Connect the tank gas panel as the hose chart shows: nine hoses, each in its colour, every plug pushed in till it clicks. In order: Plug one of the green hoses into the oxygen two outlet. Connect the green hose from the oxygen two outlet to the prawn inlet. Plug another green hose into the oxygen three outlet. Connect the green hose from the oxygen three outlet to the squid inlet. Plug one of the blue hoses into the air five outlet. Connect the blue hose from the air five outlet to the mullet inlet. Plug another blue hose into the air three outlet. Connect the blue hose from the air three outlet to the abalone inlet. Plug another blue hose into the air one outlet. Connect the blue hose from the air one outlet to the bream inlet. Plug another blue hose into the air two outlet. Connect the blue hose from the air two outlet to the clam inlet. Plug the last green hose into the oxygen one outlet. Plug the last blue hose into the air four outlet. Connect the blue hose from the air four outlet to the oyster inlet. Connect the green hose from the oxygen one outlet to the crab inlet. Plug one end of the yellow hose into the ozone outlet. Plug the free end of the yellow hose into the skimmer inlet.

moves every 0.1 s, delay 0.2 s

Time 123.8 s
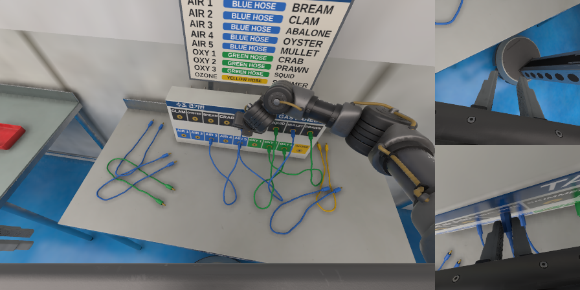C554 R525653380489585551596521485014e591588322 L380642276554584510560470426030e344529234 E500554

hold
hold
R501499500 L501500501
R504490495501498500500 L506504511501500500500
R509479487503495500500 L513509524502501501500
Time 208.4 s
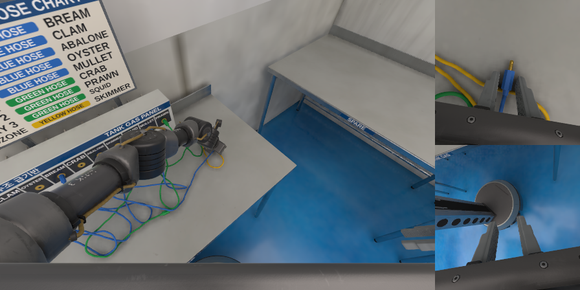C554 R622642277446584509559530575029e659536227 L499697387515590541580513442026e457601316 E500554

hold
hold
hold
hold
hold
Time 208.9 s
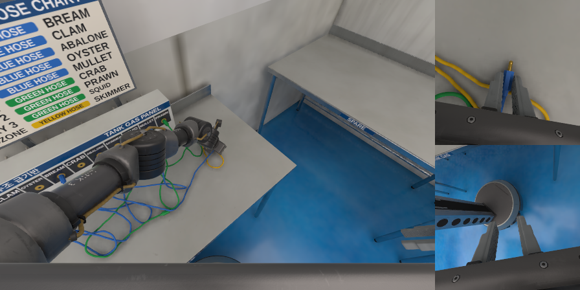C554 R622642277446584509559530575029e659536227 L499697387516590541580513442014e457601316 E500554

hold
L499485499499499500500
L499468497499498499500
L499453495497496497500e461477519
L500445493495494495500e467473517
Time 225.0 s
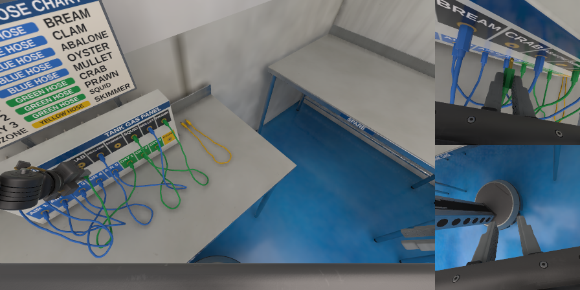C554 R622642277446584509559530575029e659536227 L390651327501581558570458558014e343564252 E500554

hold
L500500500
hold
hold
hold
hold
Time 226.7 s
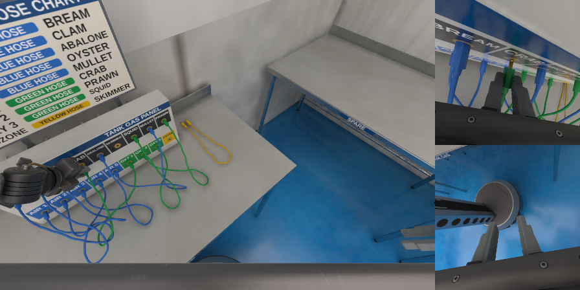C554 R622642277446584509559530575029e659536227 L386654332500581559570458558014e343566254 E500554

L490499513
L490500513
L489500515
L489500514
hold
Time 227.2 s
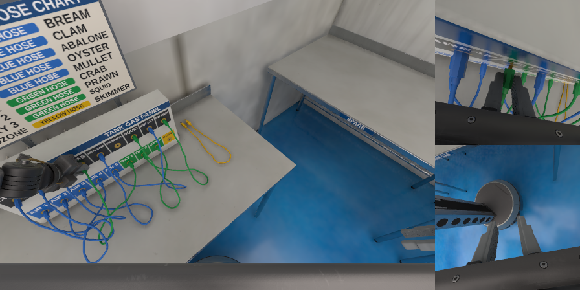C554 R621642277446584509559530575029e658536228 L384654335502582557570458558014e342566256 E500554

hold
hold
L497500505
L500500501
L501500500
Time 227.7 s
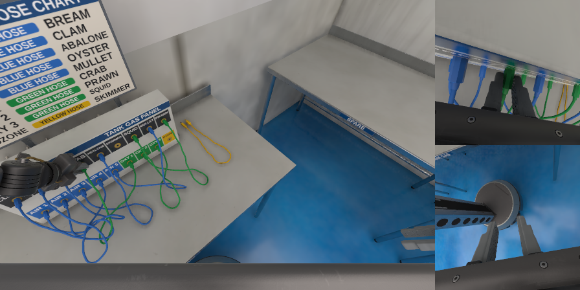C554 R621642277446584509559530575029e658536228 L383653335501582558570458558014e343566255 E500554

L502500500
hold
hold
L501500500500500500516
hold
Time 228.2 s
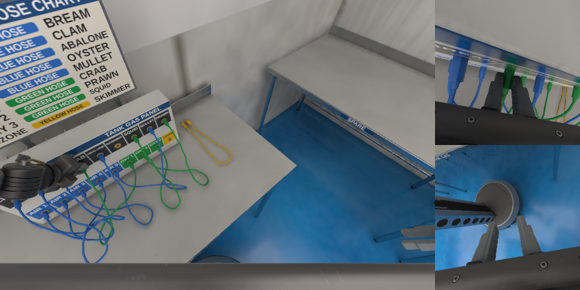C554 R622642277446584509559530575029e659536227 L384653334500581559570458558014e343566254 E500554

hold
hold
hold
hold
L500498498500501500500
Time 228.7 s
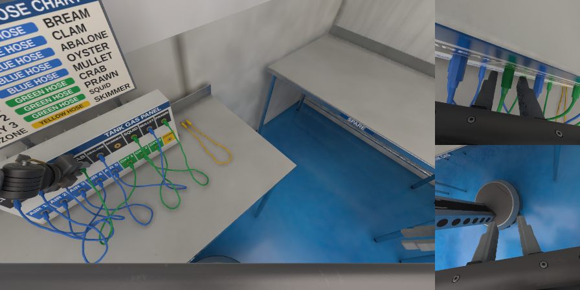C554 R622642277446584509559530575029e659536227 L384653334500581559570458558030e343566254 E500554

L502488490501505501500
L504477480501511502500
L510471470502521503500
L515470464503530504500
L517471461503535504500
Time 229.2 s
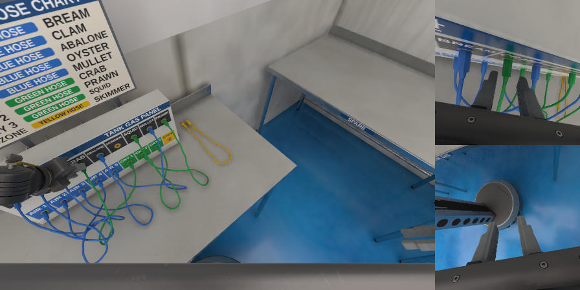C554 R622642277446584509559530575029e659536227 L387645326508580560580459544030e341558245 E500554

L516474461503536504500e501471463
L513480460502536503500
L508488457500536502500
L498504454497536502500
L487518453495536503500
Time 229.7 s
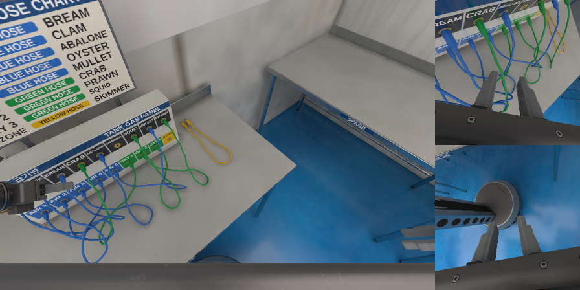C554 R622642277446584509559530575029e659536227 L394633304539579547592465483030e342541227 E500554

L477522453496536504500
L471520455498534504500
L473515461500528503500
L478509469502522502500
L487504483501512501500
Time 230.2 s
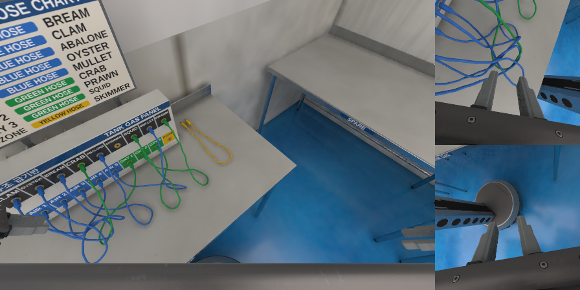C554 R622642277446584509559530575029e659536227 L383642280553584515567469433030e343537225 E500554

L496502495500504500500
L500501500
hold
hold
B500500506
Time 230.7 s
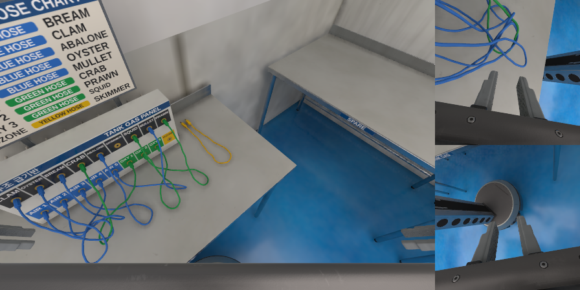C554 R622642277446584509559530575029e659536227 L380643276554584510560471425030e343537226 E500554

B500500516
B500500527
R499500501 L499500499 B500500538
B500500548
B500500556
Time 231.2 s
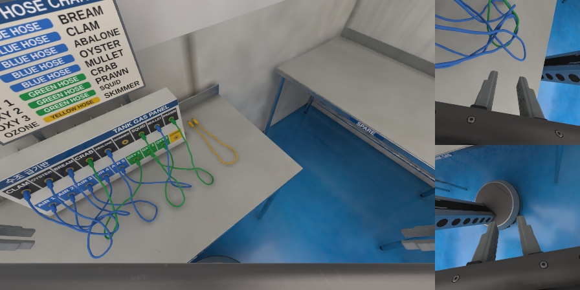C554 R621642277446584509559530575029e659536224 L380643276553584510560471425030e343537229 E500554

B500500563
R500500501 L500500499 B500500569
B500500574
B500500576
B500500577
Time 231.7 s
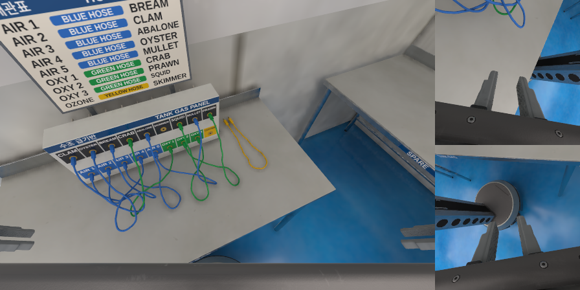C554 R621642277446584509559530575029e659536227 L380643276554584510560471425030e343537225 E500554

B500500577
B500500574
B500500570
L500500500 B500500565
B500500557
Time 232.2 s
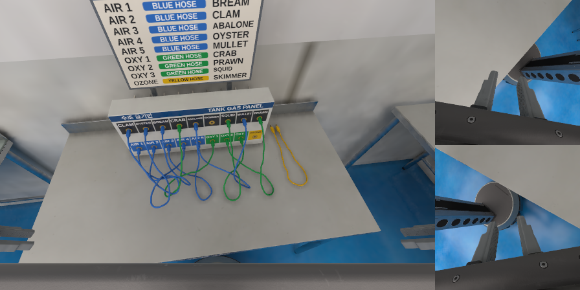C554 R621642277446584509559530575029e659536227 L380643276554584510560471425030e343536225 E500554

B500500549
R500500499 B500500540
B500500530
R501500499 B500500519
L501500501 B500500508
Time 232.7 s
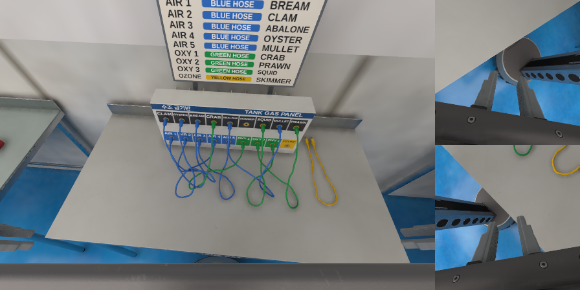C554 R621642277446584509559530575029e659536227 L380643276554584510560471425030e343537225 E500554

R501500499
hold
hold
hold
R498504516501504500500
R497509533502508499500
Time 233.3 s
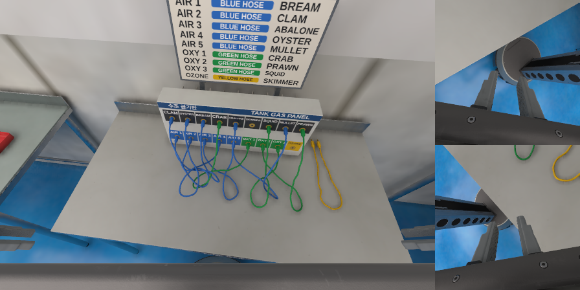C554 R622642277446584509559530575029e659536227 L380643276554584510560471425030e343537226 E500554

R497513548502510498500
R496514557503512498500
R496516561503514498500
R496516561503515498500
R495515561503514498500
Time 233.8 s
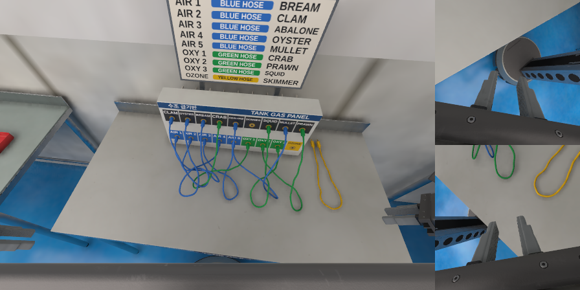C554 R620648299451584521572526564029e661549238 L380643276554584510560471425030e343537226 E500554

R495515562504514497500
R496516562503514497500
R496516562503515497500 L500500500
R496516561503515496500e487528538
R497516561503515496500
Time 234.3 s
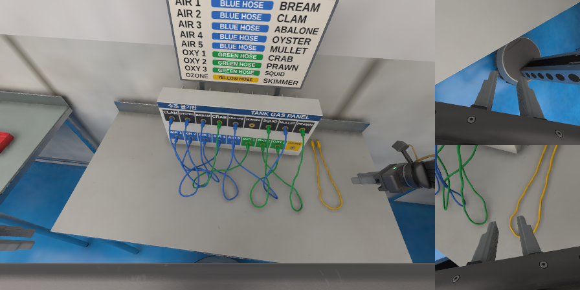C554 R617658336463585539589520542029e657567257 L380643276554584510560471425030e343537226 E500554

R497516561502514496500
R496517560502514496500
R497521559502515495500
R499526555501515494500
R500534545499514493500
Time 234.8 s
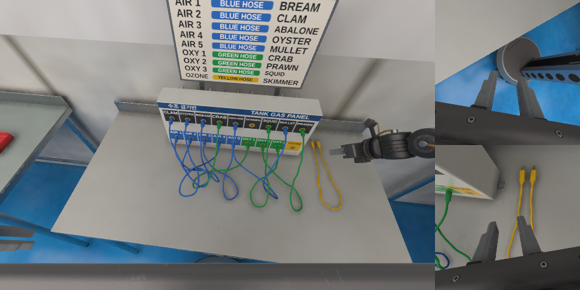C554 R615666366478585549597513520029e645583280 L380643276554584510560471425030e343537226 E500554

R502539533498513493500
R503534520498510493500e468518526
R503525510499507495500e478511517
R502513504
R501505500500501498500
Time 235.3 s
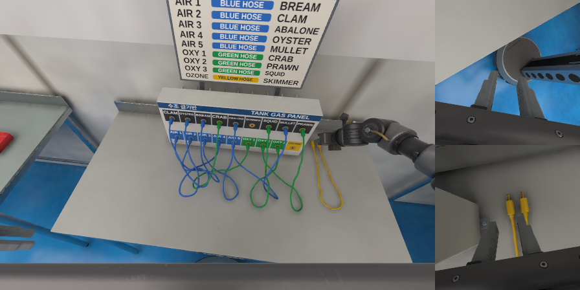C554 R615684385499587549600503498029e627594297 L380643276554584510560471425030e343537225 E500554

hold
hold
R499514507498500500496
R498527514496500500500
R497527515
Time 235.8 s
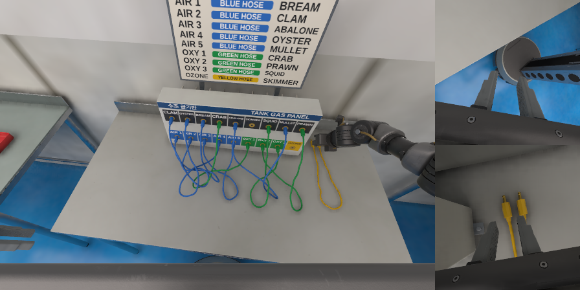C554 R616687386502587549600500496029e623596300 L380643276554584510560471425030e343537226 E500554

R499520512499500499494
R502510505 L500500500
R504502500
hold
R501500500
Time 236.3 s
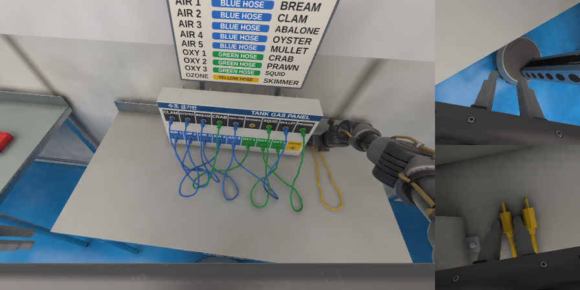C554 R616697391502589546600500496019e608600307 L380643276554584510560471425030e343537225 E500554

R499500501500500500480 L500500500
R499500501
hold
hold
hold
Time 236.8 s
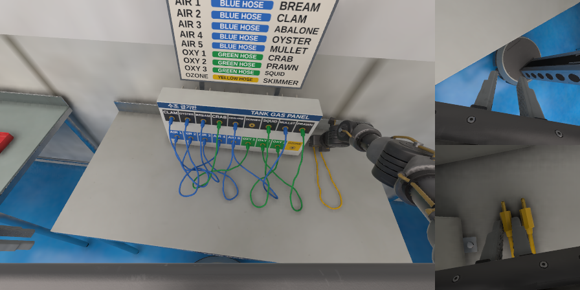C554 R616697391502589546600500496014e608600308 L380643276554584510560471425030e343537225 E500554

hold
hold
hold
R499485498500500501500
R496469494499501503500
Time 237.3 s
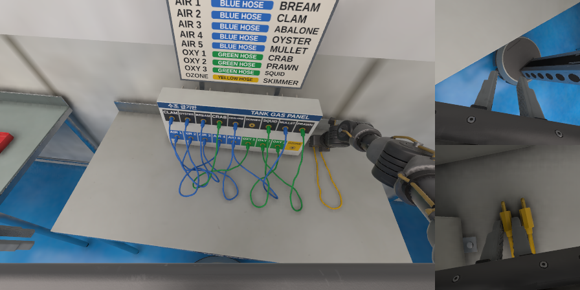C554 R616697391502589546600500496014e608600308 L380643276554584510560471425030e343537226 E500554

R491458486499501509500
R482456476499501514500
R473466464500502518500e544487464
R466480454502502520500e540494456
R464490448503501520500
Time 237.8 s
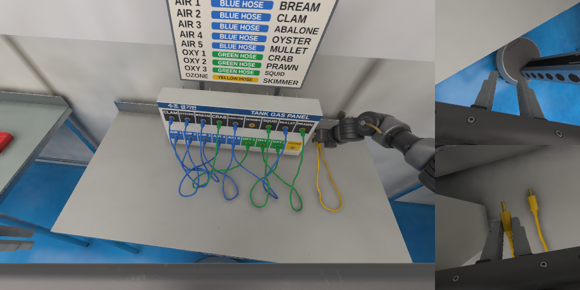C554 R608678381487588545598518493014e631592294 L380643276554584510560471425030e343537226 E500554

R464494447503501521500
R464497448504502521500
R464499450504502520500
R466507459502502515500
R470516474500501510500
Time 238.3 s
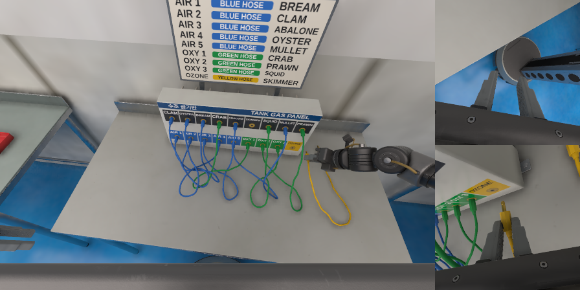C554 R589675353459576551585552491014e645594269 L380643276554584510560471425030e343537226 E500554

R481522492
R494521505
R500513506
hold
hold
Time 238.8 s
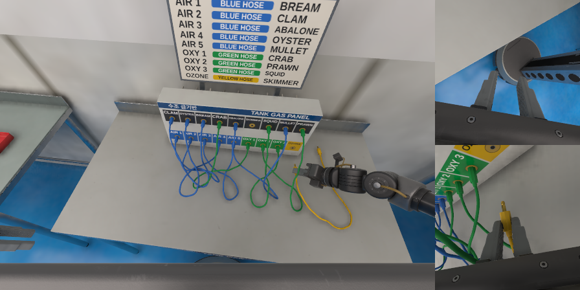C554 R581684348453572551580559491014e642601266 L380643276554584510560471425030e343537225 E500554

hold
R499499500
R499500501
R500500507
R502500517e495500513
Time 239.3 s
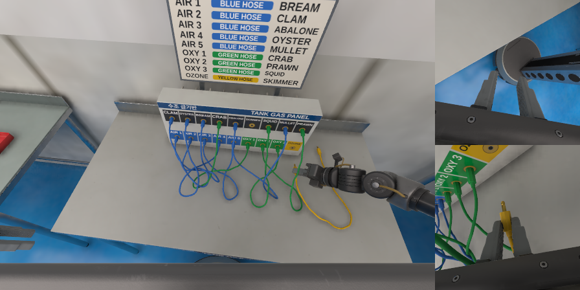C554 R581684348453572551580559491014e642601267 L380643276554584510560471425030e343537226 E500554

R503500524
R503500526
R502500525
R503500523
R503500519
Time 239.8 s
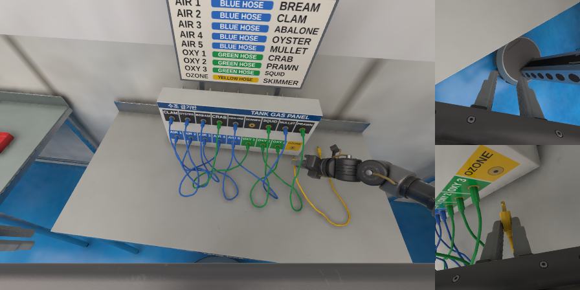C554 R582684360453572551580559491014e637602275 L380643276554584510560471425030e343537225 E500554

R501499513
R501500509
R501500508
R501500508
R501500508
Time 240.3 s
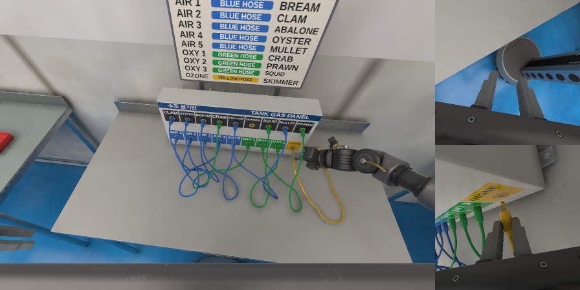C554 R583684368453572551580559491014e633603280 L380643276554584510560471425030e343537226 E500554

R501500509
R502499511
R502499515
R502500515
R502500515
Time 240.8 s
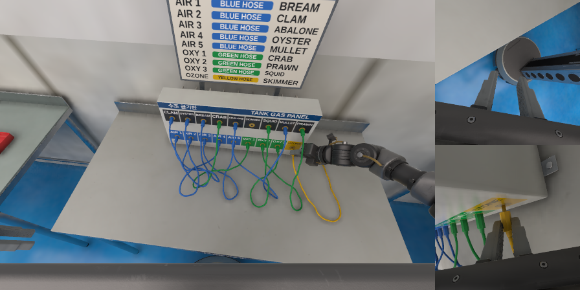C554 R583684372452572550580559491014e631603285 L380643276554584510560471425030e343537226 E500554

R503500517
R503500518
hold
hold
R502500516
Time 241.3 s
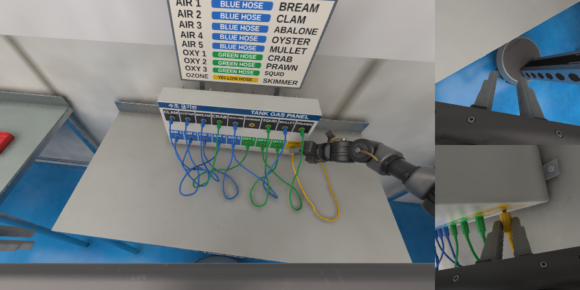C554 R583684374452573549580559491014e630603288 L380643276554584510560471425030e343537227 E500554

hold
R502500516502502500500
R503499516500501500500
R503499516499500500500
R502499513499499501500
R502500512502501500500
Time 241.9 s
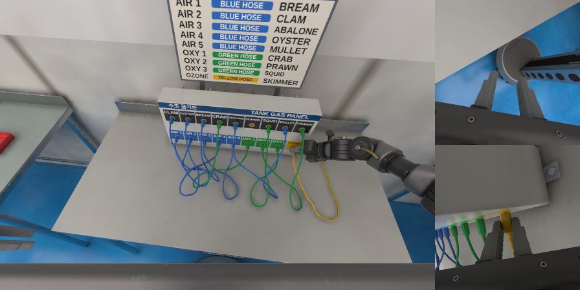C554 R583684375451574546580559490014e629602290 L380643276554584510560471425030e343537227 E500554

R502500512506505499500
R502501512508507499500 L501500503
R502501511507506499500
R502501511506505499500
R502501511505505500500
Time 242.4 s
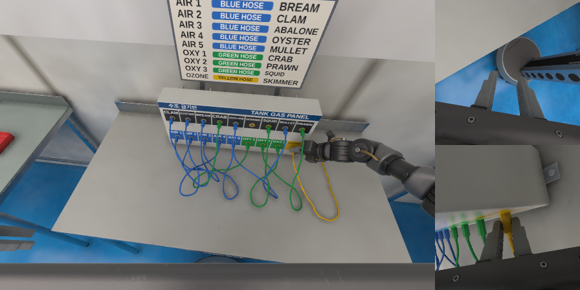C554 R583684375453572552580559491014e630604287 L380643276554584510560471425030e343537227 E500554

R502501511503503500500
R502500511499500500500
R503499511497499500500
R502500511499500500500
hold
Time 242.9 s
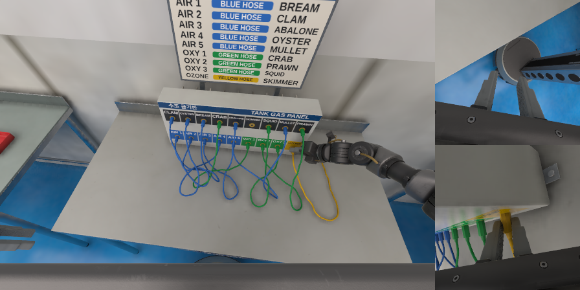C554 R583684375452572550580560491014e629604287 L380643276554584510560471425030e343537227 E500554

hold
R501500505 L500500502
R500500500e505498496
hold
R500500499
hold
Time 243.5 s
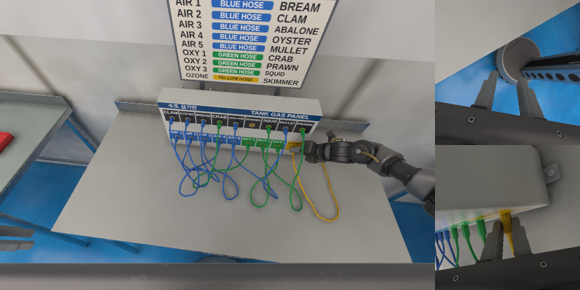C554 R583684373453572551580559490014e631603285 L380643276554584510560471425030e343537225 E500554

L500500500
hold
hold
R500499499500500500516
hold
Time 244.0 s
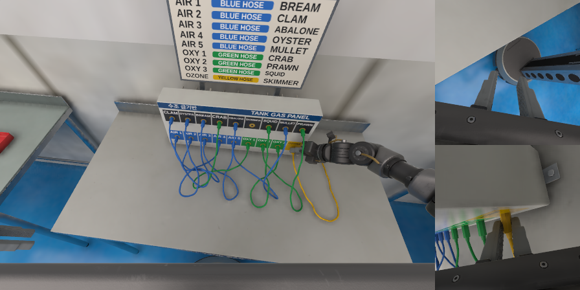C554 R583684373453572552580559490014e630603285 L380643276554584510560471425030e343537225 E500554

hold
hold
hold
hold
R504495498500500499500
R512484492500500498500
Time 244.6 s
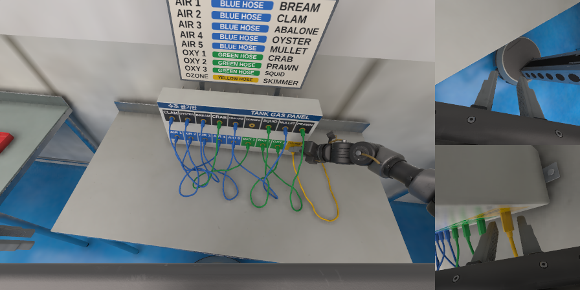C554 R583684373453572552580559490030e631603285 L380643276554584510560471425030e343537226 E500554

R524474487501501493500 L500500499
R535466485502501485500
R543465485501499478500
R550469486498496473500
R552478490497495470500
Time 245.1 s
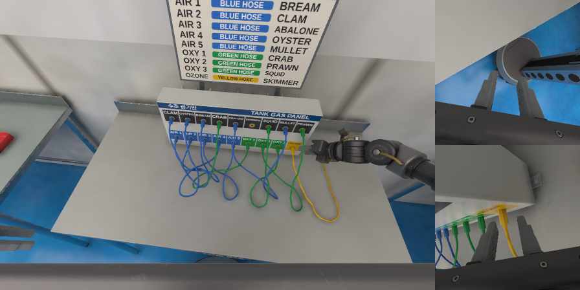C554 R595672368466577553588546490030e643591277 L380643276554584510560471425030e343537226 E500554

R549489495497495471500
R536502500497496478500
R518513504497498489500
R505515506
R500509504
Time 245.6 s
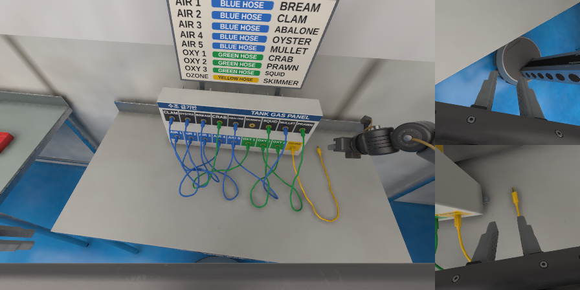C554 R619665364500587549600501497030e645584279 L380643276554584510560471425030e343537226 E500554

hold
hold
hold
hold
R501512507500500500496e495504507
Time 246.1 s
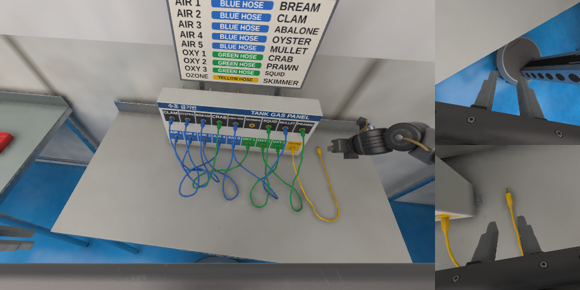C554 R619669366501588548600500497030e644585280 L380643276554584510560471425030e343537226 E500554

R502525514e488511513
R502530517
R503531516
R503531516501500501500
R502530516
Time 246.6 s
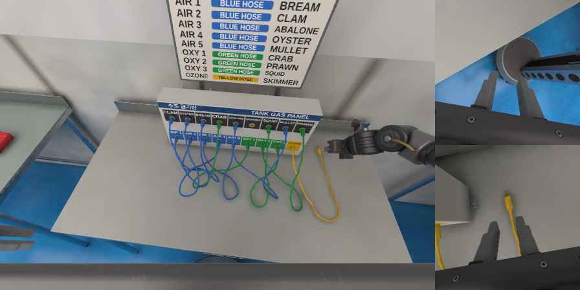C554 R620679371501588548600500497026e638591286 L380643276554584510560471425030e343537225 E500554

R502527514
R501524512
R500518510
R500512507
R500507504
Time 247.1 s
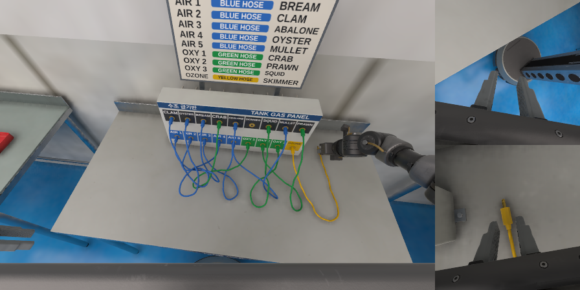C554 R621694379500588548600501497026e626600293 L380643276554584510560471425030e343537225 E500554

R500504502
R500502501
hold
hold
R500500500500500500474
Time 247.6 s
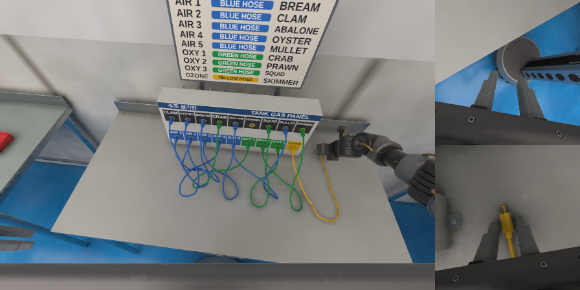C554 R621697381500588548600501497026e623601295 L380643276554584510560471425030e343537226 E500554

hold
hold
hold
hold
hold
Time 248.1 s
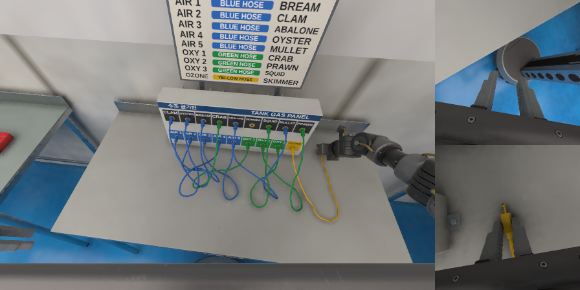C554 R621697381500588548600501497014e623601295 L380643276554584510560471425030e343537226 E500554

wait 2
R500484497
R500467493499500500500
R501453488497500501500e530470489 L501500500
R498445484495500502500 L500500499
R491443482495501503500
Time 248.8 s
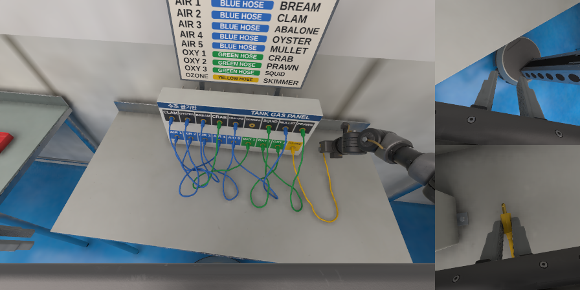C554 R621685378500588547600501497014e632594291 L380643276554584510560471425030e343537226 E500554

R481445483496501504500
R468452485497501505500
R456462485499501506500 L500500501
R447470487501501508500e501493503
R442476489502501508500e496498508
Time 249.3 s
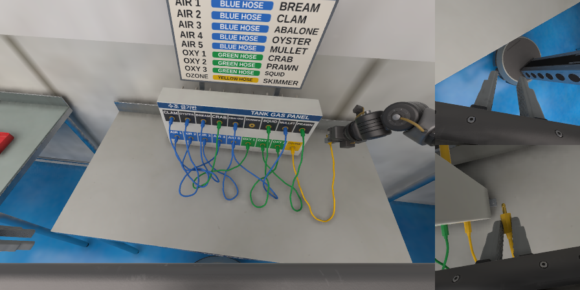C554 R607658369494590543599509495014e641582287 L380643276554584510560471425030e343537226 E500554

R439480491502502508500e491503512
R439482491503502508500e488505514
R439481491503502509500 L500500500
R438481490503502509500
R439481491503501508500 L500499499
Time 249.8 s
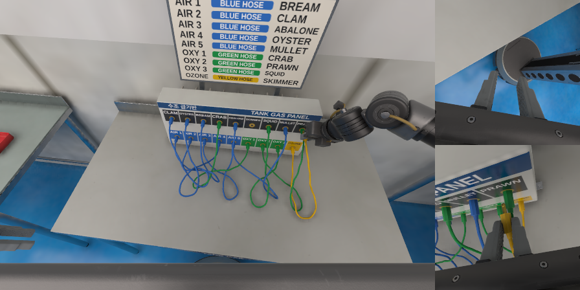C554 R575646363482586548597524492014e636583293 L380643276554584510560471425030e343537226 E500554

R439483492503501507500
R438488496502502505500
R441497501501502501500
R454513513500502494500
R470528522498501489500e449505529
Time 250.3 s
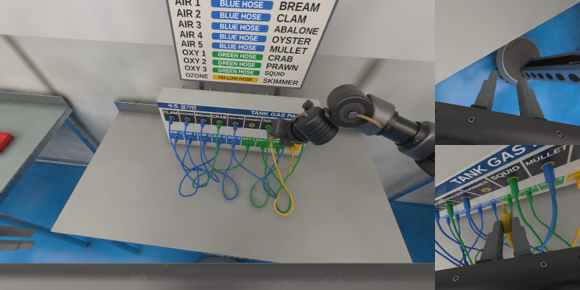C554 R541639361476582552594534490014e617588309 L380643276553584510560471425030e343537226 E500554

R485528522498500492500
R496521517499500496500 L501500500
R502511509
hold
hold
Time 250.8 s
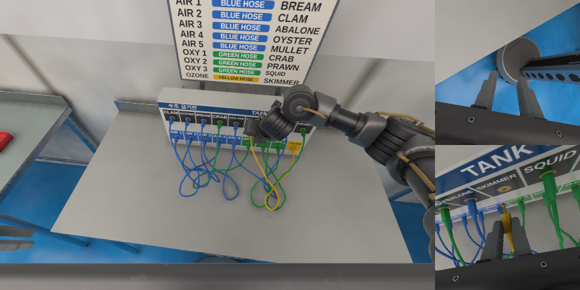C554 R533650370486585550597523489014e602591316 L380643276554584510560471425030e343537225 E500554

R500500500
hold
hold
hold
hold
